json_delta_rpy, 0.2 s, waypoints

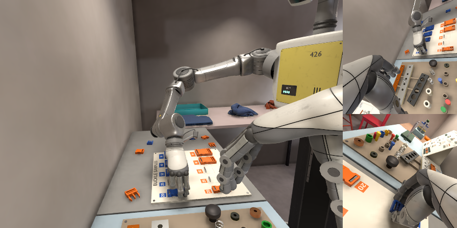R 606 -14 824, 0 0 -100, 25 97 0, 22, tips 15 29 134, 26 67 135, 7 67 135, -12 47 60. L 602 343 1066, 0 0 -100, -50 86 0, 104, tips 9 10 133, 25 -112 135, 6 -113 135, -11 -113 131. Base. Camera 789 488 1224, -29 -93 -23, -95 30 -4

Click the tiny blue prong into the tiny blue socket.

{"right": {"position": {"x": 1.0, "y": -0.2, "z": 0.0}, "grip": 0.07, "thumb": {"thumb_x": 0.0, "thumb_y": 34.0, "thumb_z": -13.0}, "index": {"index_x": -3.0, "index_y": -17.0, "index_z": -6.0}, "middle": {"middle_x": -1.0, "middle_y": -16.0, "middle_z": -7.0}, "ring": {"ring_x": 0.5, "ring_y": -0.7, "ring_z": 0.1}}, "left": {"position": {"x": -0.1, "y": -0.2, "z": 0.1}}, "base": {"forward": -0.1, "left": 0.0, "turn_left": 0.0}}
